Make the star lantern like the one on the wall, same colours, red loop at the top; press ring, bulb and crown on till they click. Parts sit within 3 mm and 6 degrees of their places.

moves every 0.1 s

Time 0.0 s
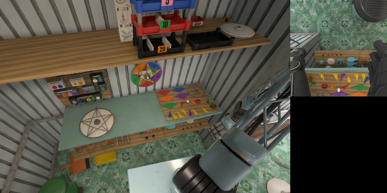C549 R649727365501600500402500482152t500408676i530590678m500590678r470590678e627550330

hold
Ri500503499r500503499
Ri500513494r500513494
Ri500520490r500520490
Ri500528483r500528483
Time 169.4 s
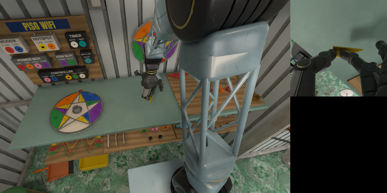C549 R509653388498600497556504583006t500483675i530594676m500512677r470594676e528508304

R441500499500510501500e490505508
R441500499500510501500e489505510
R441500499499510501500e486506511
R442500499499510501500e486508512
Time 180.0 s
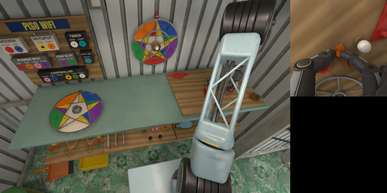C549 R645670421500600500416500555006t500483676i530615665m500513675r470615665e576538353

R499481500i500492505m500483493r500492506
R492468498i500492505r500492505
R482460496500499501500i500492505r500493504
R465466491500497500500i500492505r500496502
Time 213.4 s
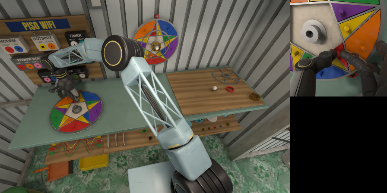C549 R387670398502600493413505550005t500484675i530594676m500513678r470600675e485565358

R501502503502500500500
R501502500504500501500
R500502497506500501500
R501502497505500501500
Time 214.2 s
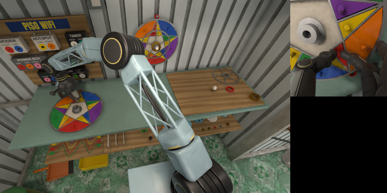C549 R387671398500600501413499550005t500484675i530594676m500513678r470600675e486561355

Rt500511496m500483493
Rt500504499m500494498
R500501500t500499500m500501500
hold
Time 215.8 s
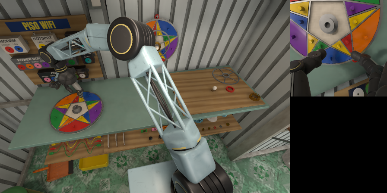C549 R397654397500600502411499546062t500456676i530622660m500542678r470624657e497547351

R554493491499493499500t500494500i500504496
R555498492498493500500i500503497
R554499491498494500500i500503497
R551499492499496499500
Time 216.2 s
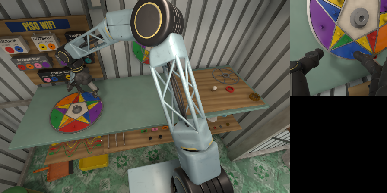C549 R420652393499600501407499536073t500451676i530620661m500547678r470624657e515535347

R546500493499498499500i500503497
R534500495i500503497
R522500497i500503497
R510500498i500503497
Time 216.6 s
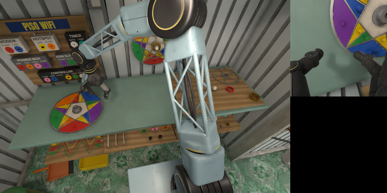C549 R435652391500600500406500535073t500451676i530618663m500547678r470624657e525528342

Ri500503497
hold
Ri500505496
Ri500506495 B500500499
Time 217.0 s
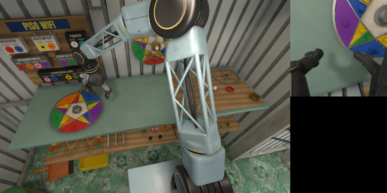C549 R436652390500600500406500535073t500451676i530616664m500547678r470624657e526528342

Ri500505496 B500500489
Ri500505496 B500500473
R502500501i500505496 B500500460
Ri500505496 B500500457
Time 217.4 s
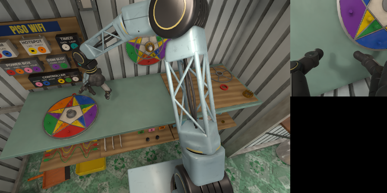C549 R437652391500600500406500535073t500451676i530622660m500547678r470624657e526528342

B500500466
B500500483
R499499499i500502498
hold
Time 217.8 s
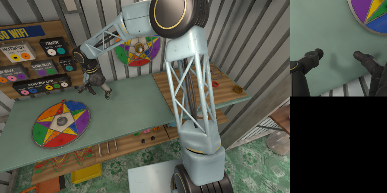C549 R436652390500600499406500535073t500451676i530623659m500547678r470624657e526528342

R500500500
hold
hold
hold
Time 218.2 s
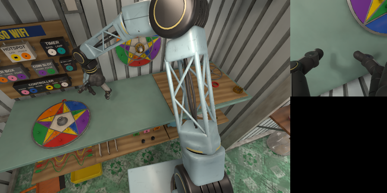C549 R436652390500600500406500535073t500451676i530623659m500547678r470624657e526528342

R509500504
R519500508
R532499514
R542500518
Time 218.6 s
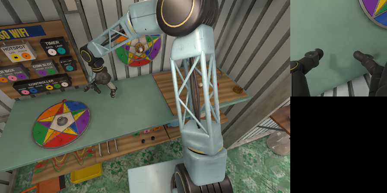C549 R446652395500600500406500535073t500451676i530623659m500547678r470624657e530526342

R549501521
R552500522
R552500522
R552500523e529497499
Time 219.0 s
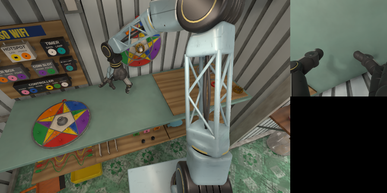C549 R468652404500600500406500535073t500451676i530623659m500547678r470624657e542523340

R553501523
R553501523
R552500522
R552500523
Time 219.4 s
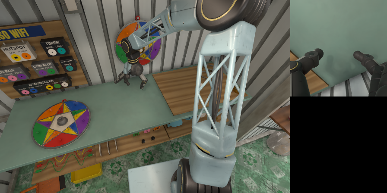C549 R494653415500600500406500535073t500451676i530623659m500547678r470624657e556523339

R552501523
R552501523500499500500
R552501522e513500497
R553501522e503498496
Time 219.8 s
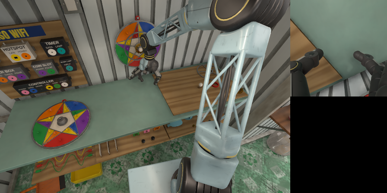C549 R514653424499600499406499534073t500451676i530623659m500547678r470624657e562523338

R551500522e499498497
R552500523e503501501
R552501523e505503504
R552501523e505504506
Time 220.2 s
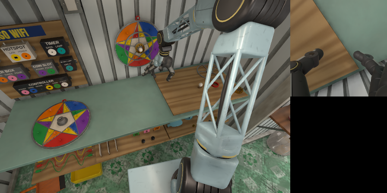C549 R536653433499600499406499534073t500451676i530623659m500547678r470624657e563524339

R552501523e503505507
R553501522e506507508
R552501522e505509510
R552501523e507510512
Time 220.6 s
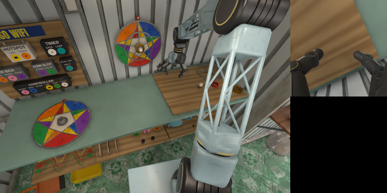C549 R559654443499600499406499534073t500451676i530623659m500547678r470624657e566527343

R551501523e506511513
R553501522501499499500e509513514
R552501522e507515516
R553500522e509517517
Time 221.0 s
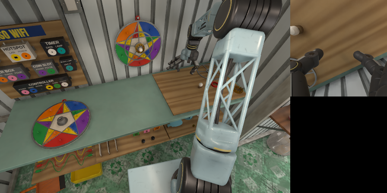C549 R582654453500600500406500533073t500451676i530623659m500547678r470624657e570532349

R551500523e508519519
R552501523e508521521
R552501523e509523522
R553502522e510526523
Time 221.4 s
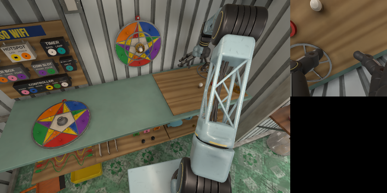C549 R605654462500600500405500533073t500451676i530623659m500547678r470624657e574542358

R553502522e511530524
R552501523e511534525
R552502522e512538526
R551506521e513544527
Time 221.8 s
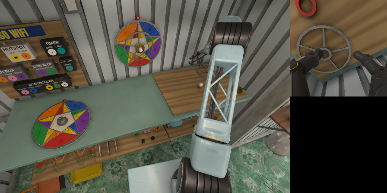C549 R627654472500600500405500533073t500451676i530623659m500547678r470624657e580557369

R547514520e512549527
R539522517e510549524
R522524510e506533516
R507522503e501514508
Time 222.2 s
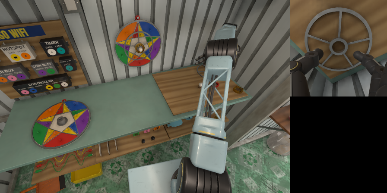C549 R640663478500600500405500532073t500451676i530623659m500547678r470624657e584576378

R500512500
hold
R500500500500500500500
hold
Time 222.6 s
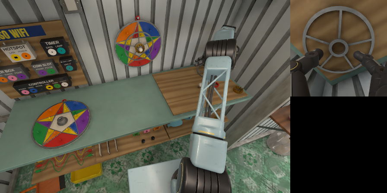C549 R640665478500600500405500532073t500451676i530623659m500547678r470624657e584577379

hold
R500506498t500502500i500502498m500498500
R500511497t500505500m500495500
R499514498500501500500
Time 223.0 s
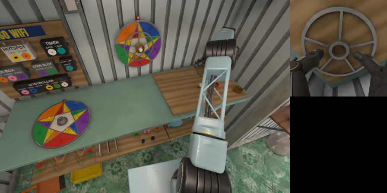C549 R640668477500600500405500533068t500453676i530622659m500544678r470624657e584577379

R499512499t500505500m500495500
R500509499t500505500m500495500
R500506499t500505500m500495500
Rt500505500m500495500
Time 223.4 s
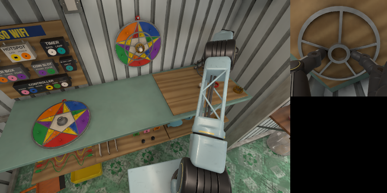C549 R640672477500600500406500533058t500458676i530622659m500539678r470624657e584578379

Rt500505500m500495500
Rt500505500m500495500
Rt500505500m500495500
Rt500505500m500499500
Rt500503499i500502498m500495499
Rt500507498i500499501m500488497r500496504
Rt500512497i500495504m500480495r500493506
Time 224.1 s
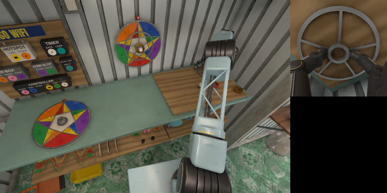C549 R640672477500600500406500533051t500461676i530621660m500536678r470624658e584578379

Rt500513497i500492506m500480495r500493506
Rt500514497i500491507r500492506
R500500500i500492506m500481495r500492506
R500491500i500492505r500492506
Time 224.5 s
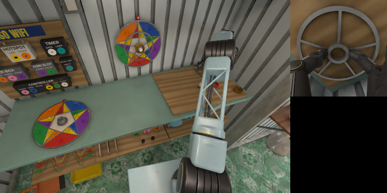C549 R640672477500600500406500533049t500462676i530612667m500534678r470614665e584578379

R499479500i500495503r500492505
R495463498i500496503r500492505
R487456494i500494503r500492505
R471463487i500496502r500492505
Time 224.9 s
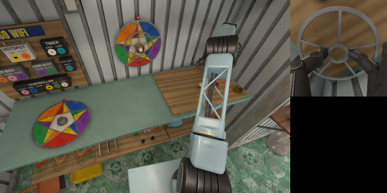C549 R638659476500600500406500533049t500462676i530607671m500534678r470605672e582571376

R456476480i500501499r500494503e464453482
R446487476e458453480
R441493473500500501500e459456477
R440498472r500497501e461461475
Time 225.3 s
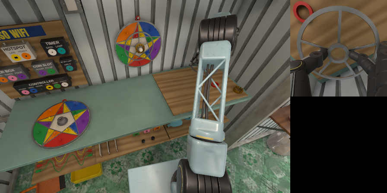C549 R616652466500600501406499533049t500462676i530602674m500534678r470599675e565550367

R439498471499499501500e464466475
R439498472e466469475
R439498472r500498501e469472474
R439498472499500501500e471474473
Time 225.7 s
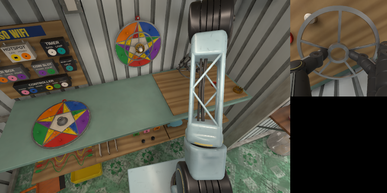C549 R590652454499600501406499533049t500462676i530603674m500534678r470596676e550536355

R439498471500500502500e473477473
R439498472
R439499472
R439498472499499501500
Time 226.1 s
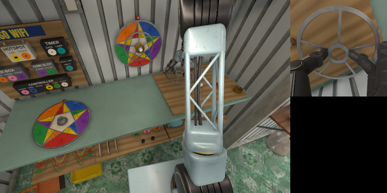C549 R564651442498600502406497533049t500462676i530603674m500534678r470595676e539526343

R440498472
R440498472
R440499472500500502500e480488475
R439498472
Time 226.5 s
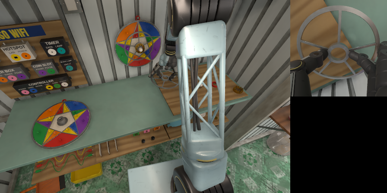C549 R537651430496600502405496532049t500462676i530603674m500534678r470595676e530520331

R440498471
R440499471499499501500
R440499472
R439499472500499502500
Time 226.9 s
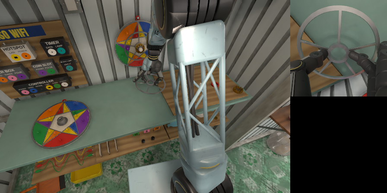C549 R511650418495600502405495532049t500462676i530603674m500534678r470595676e524516322

R440498472
R440498472
R440499472500500501500
R439499472500500502500e496497492
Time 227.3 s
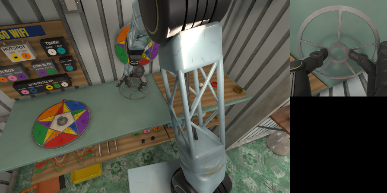C549 R485650405494600502405493531049t500462676i530603674m500534678r470595676e518514314

R440498472e499498496
R441498473e497500499
R439499471500499502500e495502501
R440499472e493503503
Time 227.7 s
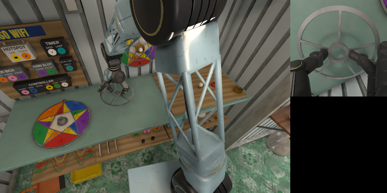C549 R459650393492600502405492531049t500462676i530603674m500534678r470595676e516514313

R440498472e490505504
R439498472500500502500e489507506
R440499472e487508508
R441499472e486509511
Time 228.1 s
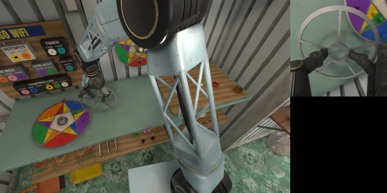C549 R432649381491600502405491531049t500462676i530603674m500534678r470595676e511517315

R439499472500499502500e485511514
R440499472e483514516
R440499472e481517518
R440500472e479521521
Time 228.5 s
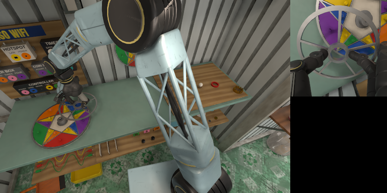C549 R406649369490599502405490530049t500462676i530603674m500534678r470595676e503523322

R440503472e477525525
R448512476e475528525
R458525481e477530526
R474529488e483525521
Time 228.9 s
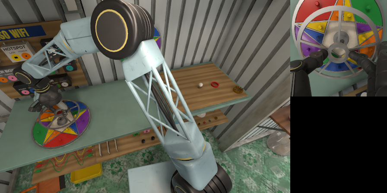C549 R383654359490599502405490530049t500462676i530603673m500534678r470595676e492535333

R491527496e491515512
R500517499e498506505
hold
R501500501500500501500
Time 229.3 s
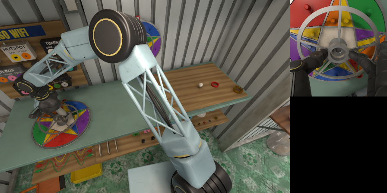C549 R381662357489599502405489530049t500462676i530603673m500534678r470595676e489540336

hold
hold
hold
hold
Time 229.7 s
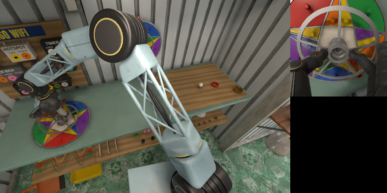C549 R381662358489599502405489530049t500462676i530603673m500534678r470595676e489540336

Re503503505
Re505505511
Re505506513
R501501500501500500500e504505510
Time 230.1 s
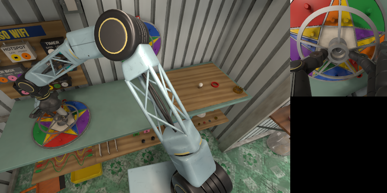C549 R381662358489599503405489530049t500462676i530603673m500534678r470595676e491541340

R500504500503500499500e499503502
R500506501504501499500
R500506500
R501504500
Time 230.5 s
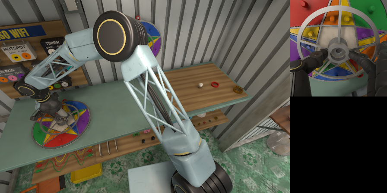C549 R381665358490599506406488531049t500462676i530603673m500534678r470595676e490542340

R501503500
R500503499
R498502500
R496501501500500499500
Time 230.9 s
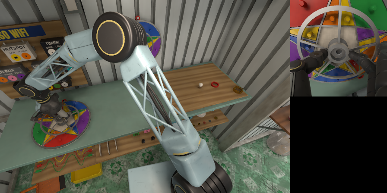C549 R380666358490599506405488531049t500462676i530603673m500534678r470595676e489543340

R497501501499500497500
R499502501499500495500
R499502501498500493500e489515507
R498503500498500493500
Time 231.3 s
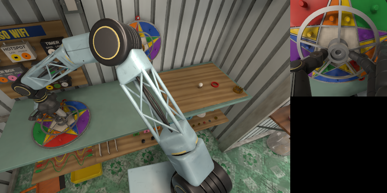C549 R380667358498600504405497531049t500462676i530603673m500534678r470595676e485547341

R499506501
R500506500500500498500
R501507500
R500507500
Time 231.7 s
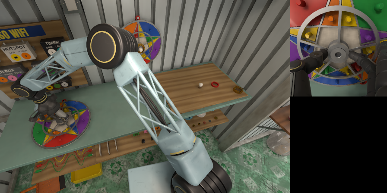C549 R380670358501600503405500531049t500462676i530603673m500534678r470595676e482550342

R500505500
R500504500
R500503500
hold
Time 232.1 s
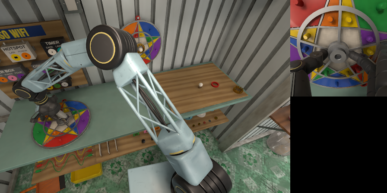C549 R380672358501600504405500531049t500462676i530603673m500534678r470595676e482551343

hold
Rt500509498i500504498m500486497
R501500500t500503499i500501499m500496499
Rt500499500i500499500m500501500
Ri500499501
Rt500499500i500496502
